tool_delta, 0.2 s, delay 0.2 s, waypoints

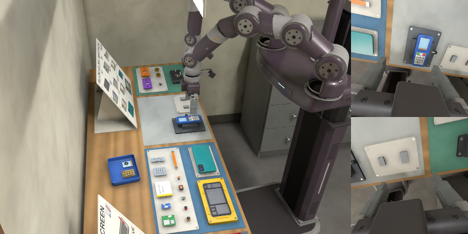R 81 957 1563, 0 100 -1, -17 1 99, 94. L 72 922 1305, 0 100 0, -16 0 99, 94. Base. Camera 1070, 0 61 80, 100 -1 0

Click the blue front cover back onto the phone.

done
